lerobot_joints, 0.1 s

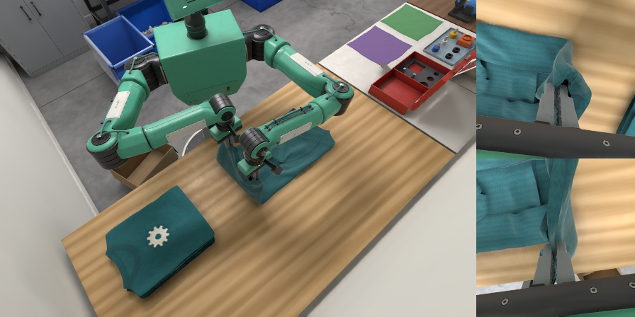R joints 100 21 -88 119 -80 90 76, 419 -7 1000, 0 1 -100, 38 -92 -1, 4. L joints 89 24 -79 97 90 -100 -85, 575 47 990, 0 0 -100, 38 -93 0, 5. Torso joints 578. Base. Camera 1026 -91 1900, -51 9 -86, 29 95 -7
{"right_j1.pos": 99.9, "right_j2.pos": 20.9, "right_j3.pos": -87.9, "right_j4.pos": 118.8, "right_j5.pos": -79.6, "right_j6.pos": 90.3, "right_j7.pos": 75.7, "right_grip.pos": 4, "left_j1.pos": 89.0, "left_j2.pos": 23.7, "left_j3.pos": -79.4, "left_j4.pos": 97.0, "left_j5.pos": 90.0, "left_j6.pos": -100.0, "left_j7.pos": -84.8, "left_grip.pos": 4, "t1.pos": 578.2, "forward.pos": 0.0, "left.pos": 0.0, "turn_left.pos": 0.0}

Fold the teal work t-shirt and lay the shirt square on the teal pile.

{"right_j1.pos": 99.9, "right_j2.pos": 20.9, "right_j3.pos": -87.9, "right_j4.pos": 118.8, "right_j5.pos": -79.7, "right_j6.pos": 90.3, "right_j7.pos": 75.7, "right_grip.pos": 3, "left_j1.pos": 88.9, "left_j2.pos": 23.7, "left_j3.pos": -79.4, "left_j4.pos": 97.0, "left_j5.pos": 89.9, "left_j6.pos": -100.0, "left_j7.pos": -84.8, "left_grip.pos": 3, "t1.pos": 578.2, "forward.pos": -17.3, "left.pos": 43.3, "turn_left.pos": 0.1}
